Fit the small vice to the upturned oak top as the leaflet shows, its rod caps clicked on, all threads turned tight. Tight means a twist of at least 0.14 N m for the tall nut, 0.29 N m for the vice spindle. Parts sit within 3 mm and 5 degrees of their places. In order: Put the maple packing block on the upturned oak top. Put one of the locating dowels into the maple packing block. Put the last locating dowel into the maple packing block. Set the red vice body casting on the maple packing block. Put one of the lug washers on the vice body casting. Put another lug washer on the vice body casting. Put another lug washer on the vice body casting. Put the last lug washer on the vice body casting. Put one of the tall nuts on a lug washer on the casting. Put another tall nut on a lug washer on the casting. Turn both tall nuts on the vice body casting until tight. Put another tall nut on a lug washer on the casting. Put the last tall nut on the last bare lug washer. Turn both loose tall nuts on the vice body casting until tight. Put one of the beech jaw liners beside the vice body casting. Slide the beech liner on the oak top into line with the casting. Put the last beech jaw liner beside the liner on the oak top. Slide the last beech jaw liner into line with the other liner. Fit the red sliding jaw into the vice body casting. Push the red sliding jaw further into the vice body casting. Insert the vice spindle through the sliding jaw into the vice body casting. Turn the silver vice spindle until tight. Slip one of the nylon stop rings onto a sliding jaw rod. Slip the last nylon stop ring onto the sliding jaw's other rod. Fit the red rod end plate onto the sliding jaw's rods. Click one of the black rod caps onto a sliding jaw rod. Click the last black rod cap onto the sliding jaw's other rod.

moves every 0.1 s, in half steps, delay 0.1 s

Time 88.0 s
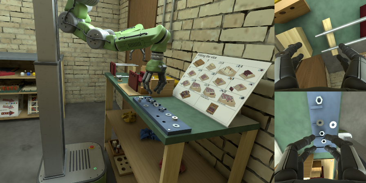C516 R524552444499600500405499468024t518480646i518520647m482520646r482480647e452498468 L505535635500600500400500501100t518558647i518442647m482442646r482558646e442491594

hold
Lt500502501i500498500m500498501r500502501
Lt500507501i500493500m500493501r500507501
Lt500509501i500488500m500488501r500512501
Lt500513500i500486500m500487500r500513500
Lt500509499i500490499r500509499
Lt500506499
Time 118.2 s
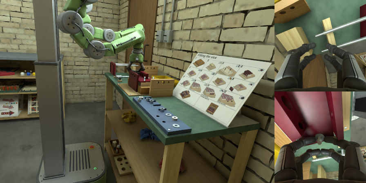C516 R501552537498598519400500494018t518482631i518516631m482507630r482493630e443512481 L505535635500600500400500501024t518520647i518480647m482480647r482520646e442491594

R498486499t500495500i500506500m500507500r500493500
R500470497t500493500i500509500m500515500r500485500
R500456497t500496500i500506500r500486500
R498450499t500499499i500502499
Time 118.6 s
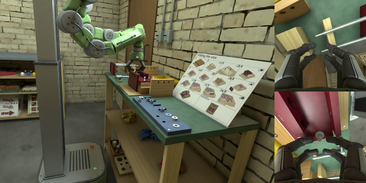C516 R501548537499598519400500494032t518476631i518523631m482516630r482484630e443511481 L505535635500600500400500501024t518520647i518480647m482480647r482520646e442491594

R498456499
R498468499i500499500
R498482499
Rr500499500
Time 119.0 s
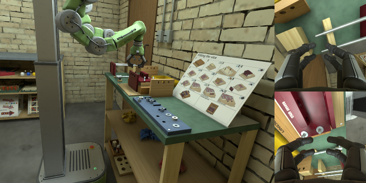C516 R501539537499598519400500494032t518476630i518524630m482523630r482477630e444507483 L505535635500600500400500501024t518520647i518480647m482480647r482520646e442491594

hold
hold
B498497500
B493488501
B486475502
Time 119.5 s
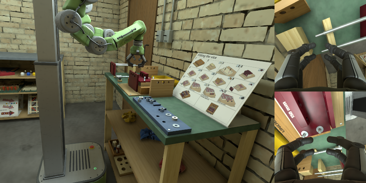C516 R501539537498598519400500494032t518476630i518524631m482523630r482476630e445507482 L505535635500600499400500501024t518520647i518480647m482480647r482520646e442491594

B480463503
B475453504
B472448505
B471447505
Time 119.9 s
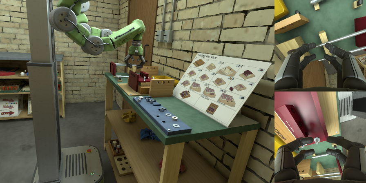C516 R499539522498598519400500493032t518476630i518524631m482523630r482476630e442507466 L501536620500600499400500500024t518520647i518480647m482480647r482520646e438491578

B473451504
B476458503
B482469503
B490482502
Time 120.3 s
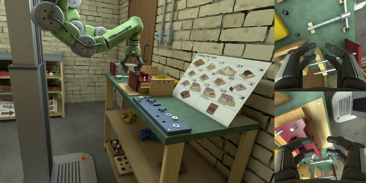C516 R494539497498598519400500491032t518476630i518524631m482523630r482476630e439507441 L495535594500600500400500499024t518520647i518480647m482480647r482520646e433491552

hold
hold
hold
hold
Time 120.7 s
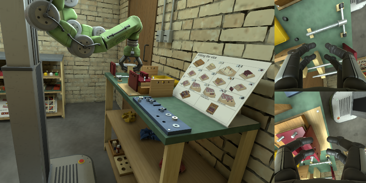C516 R494539494498598519400500491032t518476630i518524631m482523630r482476630e438507439 L494535592500600500400500499024t518520647i518480647m482480647r482520646e433491551

hold
hold
hold
hold
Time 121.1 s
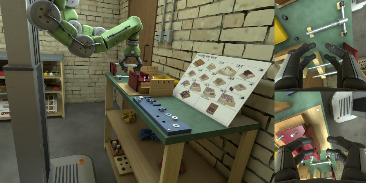C516 R494539495498598519400500491032t518476630i518524631m482523630r482476630e438507439 L494535593500600500400500499024t518520647i518480647m482480647r482520646e432491550

hold
R511504486497510500500
R522510467497520500500
R537516443496534499500
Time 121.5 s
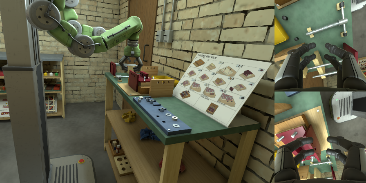C516 R494540494498598518400499494032t518476630i518524631m482523630r482476630e438507439 L494535593500600500400500499024t518520647i518480647m482480647r482520646e433491550

R549520427494544498500
R558522416494552498500
R560526413494554498500
R560526413494554498500
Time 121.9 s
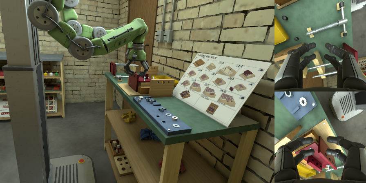C516 R504544480503599515403500523032t518476630i518524631m482523630r482476630e439509437 L494535593500600500400500499024t518520647i518480647m482480647r482520646e432491550

R558524411495556496500
R555520409496556495500
R553516405496558492500
R552512404498558489500
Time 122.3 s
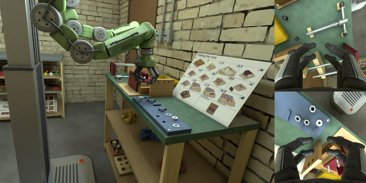C516 R517549461510599509420502560032t518476630i518524631m482523630r482476630e441513435 L495535593500600500400500499024t518520647i518480647m482480647r482520646e432491550

R547510403501560488500
R547508403501560488500
R547510403502560487500
R547510403505558486500
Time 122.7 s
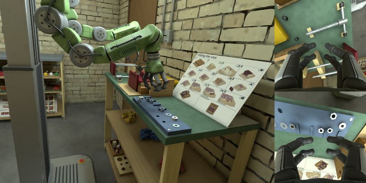C516 R528552440519598504453506588032t518476630i518524631m482523630r482476630e443516432 L494535593500600500400500499024t518520647i518480647m482480647r482520646e432491550

R546512402505558486500
R542516407505554486500
R538520419507548488500
R532524434507540488500
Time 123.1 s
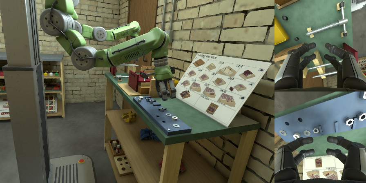C516 R539555418529596497497504600032t518476630i518524631m482523630r482476630e448519428 L494535593500600500400500499024t518520647i518480647m482480647r482520646e432491550

R523528450504530491500
R512528471502518494500
R504524488501508496500
R500514497
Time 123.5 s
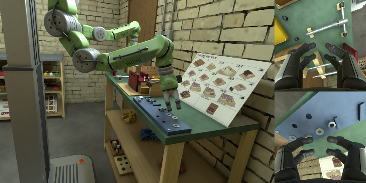C516 R543561409533594495515500599032t518476630i518524631m482523630r482476630e449520426 L495535593500600500400500499024t518520647i518480647m482480647r482520646e432491550

hold
hold
hold
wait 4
R499508502
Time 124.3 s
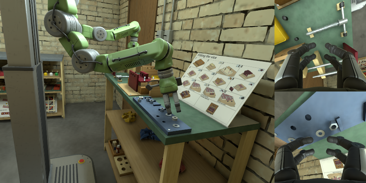C516 R544563408534594495516500599032t518476630i518524631m482523630r482476630e448521426 L494535593500600500400500499024t518520647i518480647m482480647r482520646e432491550

R500520503
R499522502
R498516499
R498508499
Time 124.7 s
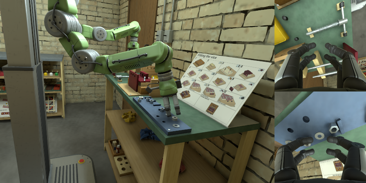C516 R544566409534594495516500599032t518476630i518524631m482523630r482476630e448521426 L494535593500600500400500499024t518520647i518480647m482480647r482520646e432491550

hold
hold
Rt501505500i500495500m500496500r500505500
hold
Rm500496500
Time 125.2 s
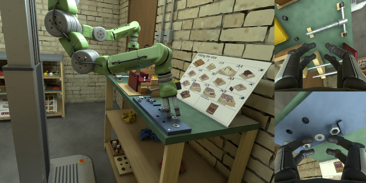C516 R544567409534594495516500599030t518477630i518523630m482523630r482477630e448521426 L494535593500600500400500499024t518520647i518480647m482480647r482520646e432491550

Rt500503500i500495500m500496500r500505500
Rm500496500r500505500
Rt500502500i500496500m500496500r500505500
Rt500503500i500496500m500496500r500505500
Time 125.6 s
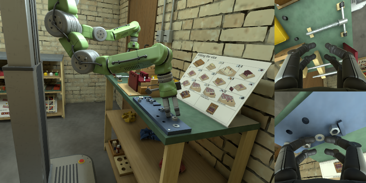C516 R544567409534594495516500599019t519482630i518517630m482518630r482483630e448521426 L494535593500600500400500499024t518520647i518480647m482480647r482520646e432491550

Rt500500501i500499500m500496500r500505500
Rt500498500i500501500m500496500r500505500
Rm500496500r500505500
Rm500496500r500505500
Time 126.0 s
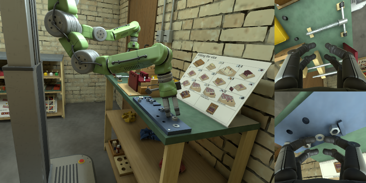C516 R544567409534594495516500599018t519482630i518516630m482513630r482489630e448521427 L494535593500600500400500499024t518520647i518480647m482480647r482520646e432491550

Rm500496500r500505500
Rm500496501r500505500
Rm500496501r500503500
Rm500495500
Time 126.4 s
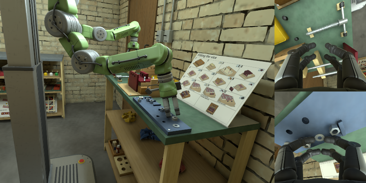C516 R544567409534594495516500599019t519481630i518517630m482509631r482494631e448521426 L494535593500600500400500499024t518520647i518480647m482480647r482520646e432491550

Rt500504500i500498500m500498498r500503498
Rt500506499i500495498m500496496r500506496
Ri500496499m500497497r500505497
Ri500495498m500496497r500505497
Ri500494498m500495498r500505498
Rt500505498i500493497m500494497r500506497
Ri500492497m500493497r500507496
Rt500506498i500491496m500492496r500508496
R499492502t500506497r500508495
R499476502
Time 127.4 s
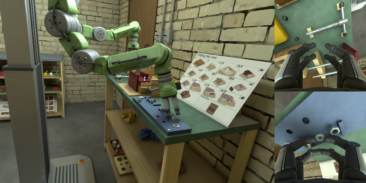C516 R544567409534594495516500599017t519483630i518516631m482507630r482496630e448521426 L494535593500600500400500499024t518520647i518480647m482480647r482520646e432491550

R499458514i500490495
R497448535
R493448562
R489454584
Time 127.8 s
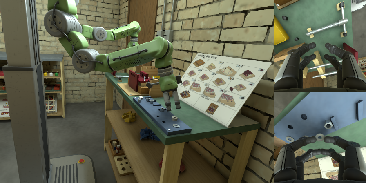C516 R544558414534594495517500599017t519484631i518516631m482507630r482496630e448520428 L495535593500600500400500499024t518520647i518480647m482480647r482520646e432491550

R489458599
R489462602
R488466603500500503500
R488466603
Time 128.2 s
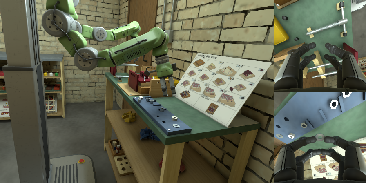C516 R542551432534594494517500599017t519484631i518516631m482507630r482496630e448519432 L494535593500600500400500499024t518520647i518480647m482480647r482520646e432491550

R486468602
R486470602
R487470605
R486472606
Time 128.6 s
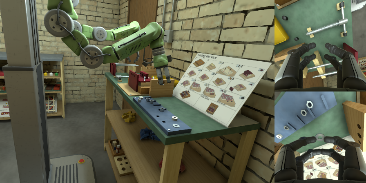C516 R540544454533594494517501599017t519484631i518516631m482507630r482496630e451516438 L494535593500600500400500499024t518520647i518480647m482480647r482520646e432491550

R486478606e520476540 Le502502501
R487482605
R486488602
R484496595
